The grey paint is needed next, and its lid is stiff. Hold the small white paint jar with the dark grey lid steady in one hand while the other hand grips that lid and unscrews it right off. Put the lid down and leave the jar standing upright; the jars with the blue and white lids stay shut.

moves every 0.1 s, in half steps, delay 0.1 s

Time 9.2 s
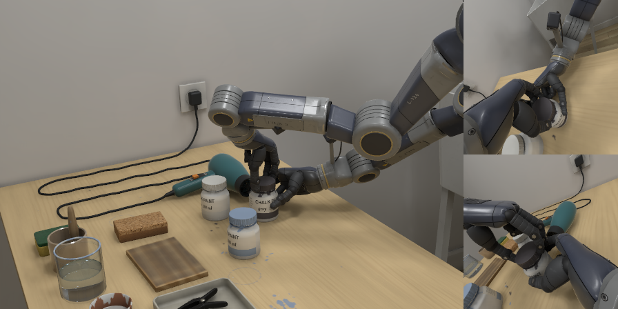C521 R511651579425538445441500581056t515511625i525582625m508582625r491540558l479540553e621593552 L510640577500600500449500414046t514485624i521423625m502425625r490460559l479460554e565599539

Lt508440469r500499498l500499498
Rm497465487r499501499l500501499 Le492502488
Le489506476
Lr499499499l500499499e488506474
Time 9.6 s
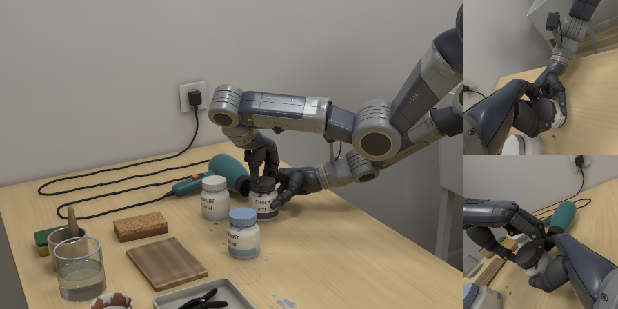C521 R511651579425538445441500581056t515511625i525582625m507582625r490541557l479541551e621593552 L510640578500600500448500414046t514485624i521423625m502425625r491459558l479459552e565599536

Rr500501499 Le489504476
L500498500500490500500e495510474
L500498500501474502500t507440469r500499499e513520480
L498498501501458502500
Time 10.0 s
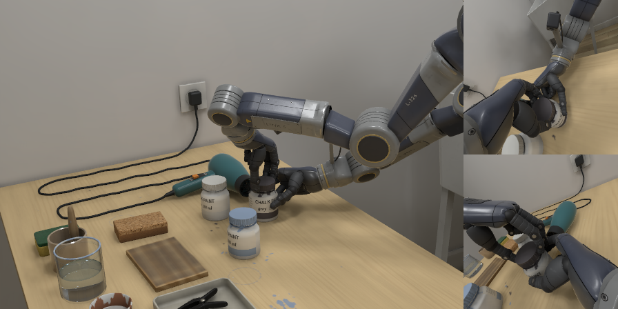C521 R511651579425538445441500581056t515511625i525582625m507582625r490542556l478542551e621593552 L510640577501600500452500412046t512485624i521423625m502424625r490458557l478458551e565602531

L499498503501446502500
L497498502499442503500
L497496502499440503500t519440470i498531490r500499499
L494496502501438502500
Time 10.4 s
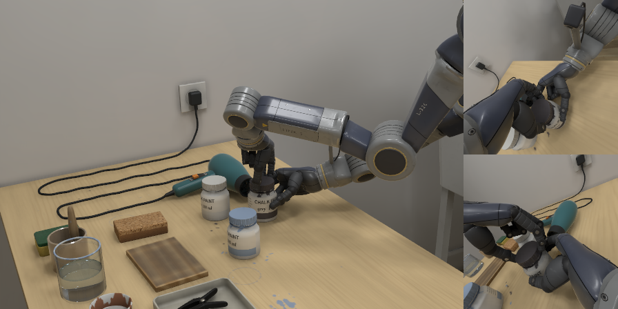C521 R510651578426537444440500580056t516512624i525583625m507584626r490542556l478542551e621593552 L511640578501600500492500400043t497484622i524428625m504424625r490457556l478458551e574608529

Rt507559473i495464491m498463486r500501499 L494496502499436503500t527440471
L493494500499430503500t531441471m501532486
L492494498499420503500t536441471
L493494497498408501500
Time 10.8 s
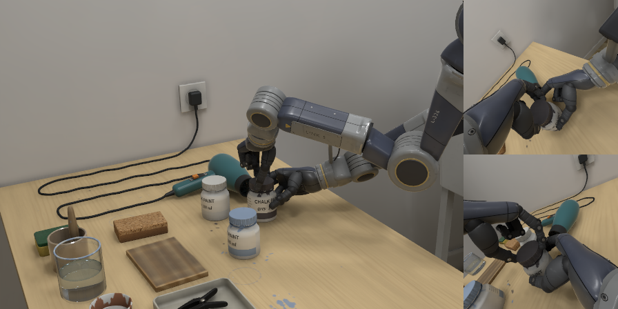C521 R510651577427537443439500579056t515513624i523584626m506584626r490543556l478542551e621594553 L511640578501600501531500405037t489481619i526431625m514425625r490457556l478458551e585613526

L494494499497398502500t540443471i493526489m491532485
L493494497498392504500
L498496497498392504500
L504500502498394501500t519437466m506525490
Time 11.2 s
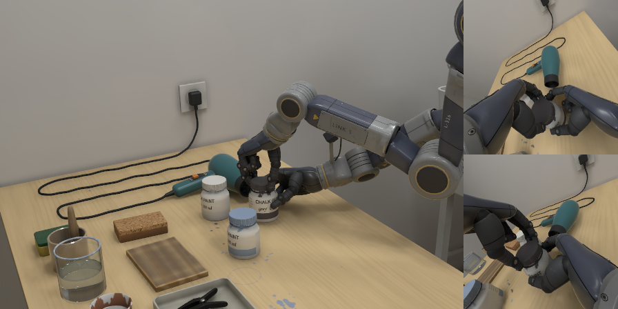C521 R511651578426537444440499580056t517511624i522583626m506582626r490543556l478542551e621593552 L510639578501600501586500449044t519486625i518424625m498430623r490457556l478458551e593615525

L503502505498394501500t505438467m507517493
L504500507498394501500t497441470m506518493
L504500509499394498500t492442471m503519492
Rt500560473 L503500508499402498500t491442471i504535488m503520491e477456585
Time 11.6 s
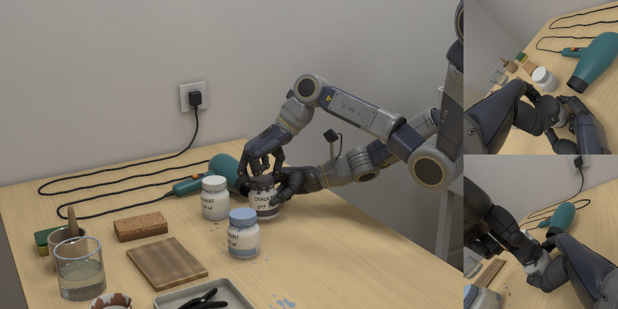C521 R511651580425537446442500581056t521512624i521584626m505582626r490543556l478542551e621593552 L509639577500600500593500536041t533484623i517423625m503431624r490457556l478458551e591611536

L503500508500418500500t490442471
L502502506500440500500
Rt498560473i500464490 L501502504500468500500t496440470m500524490
hold
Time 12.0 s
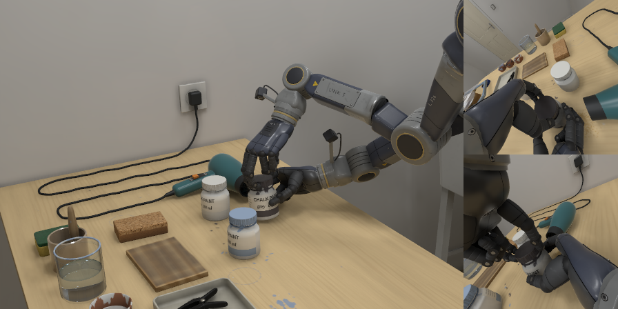C521 R511651579425537446442500581056t520512624i521583626m505582626r490543556l478542551e621593552 L510639578499600500569501572045t519485624i524423625m505427624r490457556l478458551e587604547

Lt504440470m500527488e492500498
hold
hold
hold
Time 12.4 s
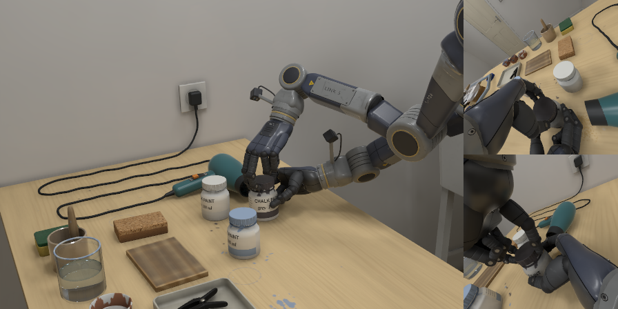C521 R511651579425538446442500581056t517511624i524583626m506582626r490543556l478542551e621593552 L510639578499600500568501574045t511484623i525424625m505425625r490457556l478458551e587604547

L501498502502504499500t507460488i497522495m501519494
L501498502501510497500t502493500i499504500m500504500
Rt501561473i497466491 L501498502499528498500t501501500i500499500m499499500
L502498503500550500500t501502500i500497500m499498500
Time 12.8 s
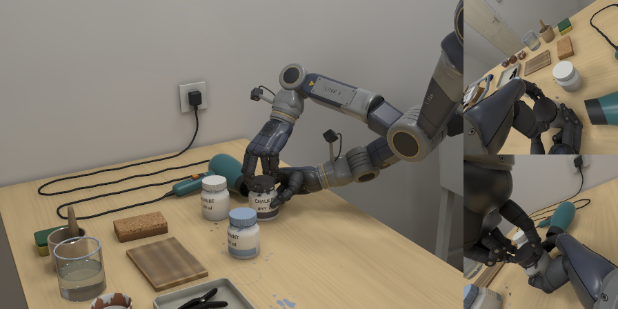C521 R511651579425537446442500581056t515511624i523582626m506582626r490543556l478542551e621593552 L509639578500600500574500567049t510487624i524423626m505424626r490457556l478458551e587606545

L504498502502578499500t501502499i500496499m500497499
L503498501500598500500t501505499i500494500m500495500r500501501l500501501
L503498498500606500500t503512499i500487500m501486499r500501502l500501504
L503498498500608500500t504510501m501488500r500502506l500501503
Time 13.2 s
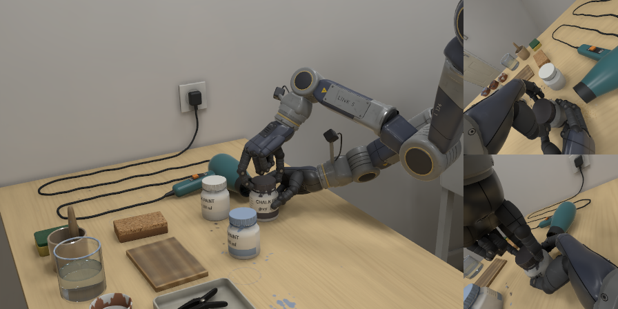C521 R511650579425537446442500581056t512511624i523582625m506582626r490543556l478542551e621593552 L510639578500600500599500516059t511491623i524417625m504418625r490458556l478459552e592613531

Rt507561473 L502498499500608500500t503504501i500496500m502495500r500501504l501501505
L502500499500604500500t501498501i499501500m501501500l501501504
L502500499502602499500r500502503l501501504e471498478
L503498501502604499500t500498500r500502503l500500502
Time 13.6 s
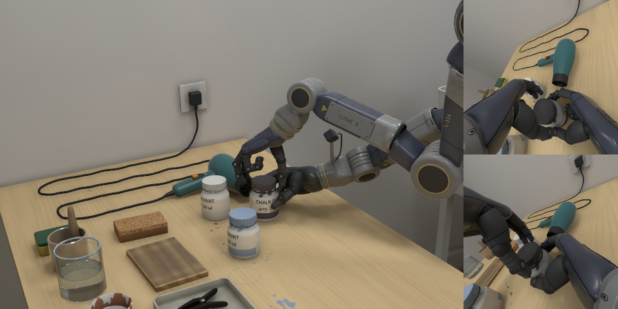C521 R511650579425537446441500581056t512511624i523582625m506582626r490543556l478542551e621593552 L510639578500600499580499441073t514498624i524410625m506410625r490459561l479461557e590615523

L502498499502606499500i500501500r500501503l500500502
L502498499502608499500t501499500
Rt508561473 L502498499502610499500r500499501
L504498499502608499500r500499501
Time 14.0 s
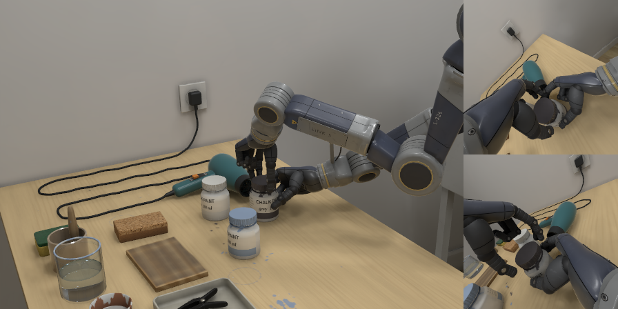C521 R511650579425537446441500581056t512511624i523582625m506582626r490543556l478542551e621592552 L510638578499600499513499401070t515496624i524411625m506410625r490461565l478461560e575609526

L503496498501594497500r500499501
L503496498499574498500
L503496498500544500500
L502498499500516500500
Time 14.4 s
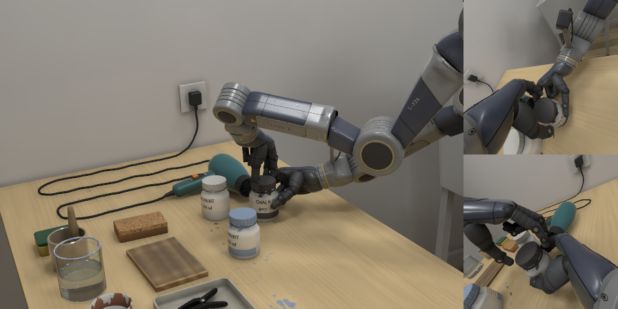C521 R511651579425537446441500581056t513511624i523582625m506582626r490543556l478542551e621593552 L510638578500600500451500413070t515496624i524411625m506411625r490460566l478461560e562601528

hold
hold
L503498501t500496500i500503500m500503500
Rt508562473 L504498499t500494500i500505500m500505500
L506498501t500494500i500505500m500505500
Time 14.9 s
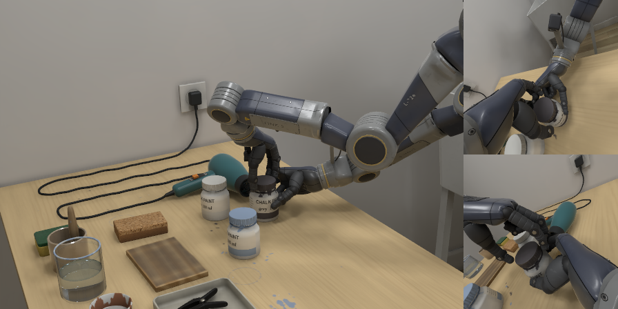C521 R511651579425537446441500581056t513511624i523582625m506582626r490543556l478542551e621593552 L510638577500600500449500414067t515494624i524413625m506412625r490460566l478461560e562601528

Lt500495500i500505500m500505500
L503498501500498500500t500495500i500505500m500505500
Lt500495500i500505500m500505500
Lt499500500i500505500m500505500
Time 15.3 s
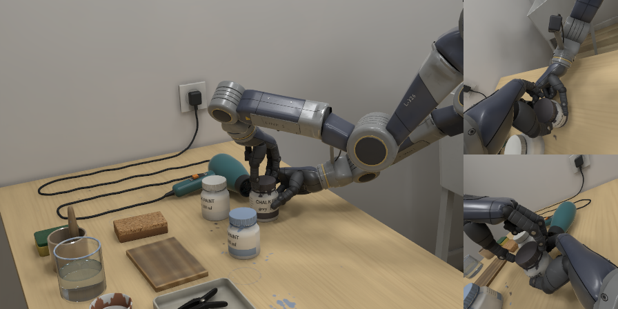C521 R511651579425537446441500581056t514510624i523582625m506582626r490543556l478542551e621593552 L510638578500600500449500414054t515488624i523419625m506419625r490460566l478461560e562601528

L503498501500494500500t500501500i500505500m500505500
L503498501500476500500t501488499m500505499l500500499
L502498499500452500500t503462491i499515497m500515495r500500498l500500497
L503498501500428500500t507443477i497526493m499525491r500500497l501500497
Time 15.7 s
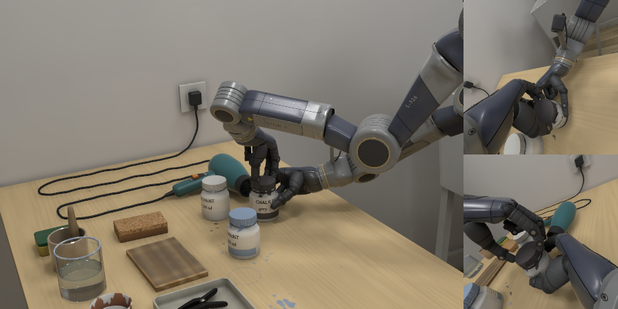C521 R511651579425537446441500581056t514510624i523582625m506582626r490543556l478542551e621593552 L510638578500600500467500406049t514486624i524422625m506422625r490460565l478461559e566604527

L503498501500410500500t508441471i497531490m499529488r500500497
L504498502501402502500t509440469i496533489m500532487r500500497l501499498e582540490
L502498503501402502500i496534489r500500497l501499498
L502498503500402500500m499532487r500500497l500500498
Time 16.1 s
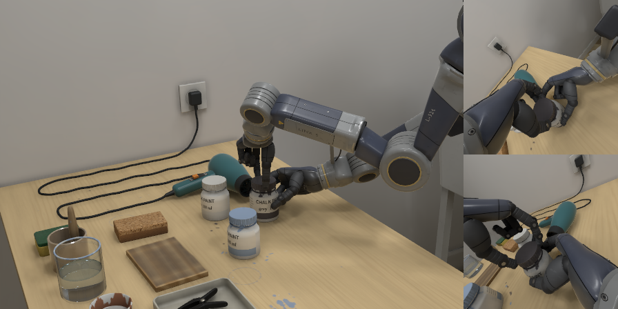C521 R511651579425537446441500581056t514510624i523582625m506582626r490543556l478542551e621593552 L511638578500600500527500404047t514484624i525423625m507422625r490460562l479460556e583613524

L501500502500400500500i496533489r500500497l500500498
L501500502498400501500
L501498502498402501500t511440468r500499497l500499498
L501500502498402501500
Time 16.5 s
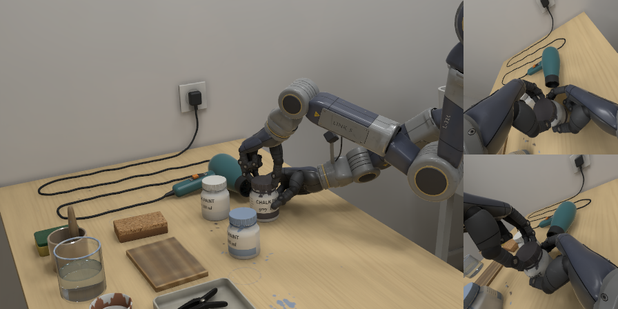C521 R511651579425537446441500581056t514510624i523582625m506582626r490543556l478542551e621593552 L510638578501600500585499448047t513484624i524423625m505422625r491460559l479460553e592615523

L501500502498400501500
L502500503498400501500r499499499l500499499
Rt508562473m500465485 L501500502500402500500
L501498502500410500500
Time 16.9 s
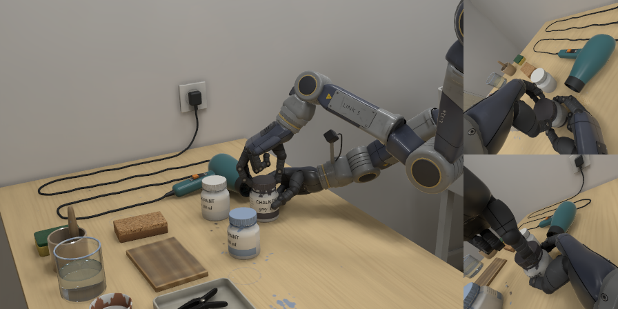C521 R511651579425538446441500581056t514510624i523582625m506582626r490543556l478542551e621593552 L510638578500600501598500520046t516484624i524423625m505423625r490458557l478459552e590612533

L501496502497424499500r500498499l500500499
L503494501497442499500
L504490502497458499500
L504484502499474498500
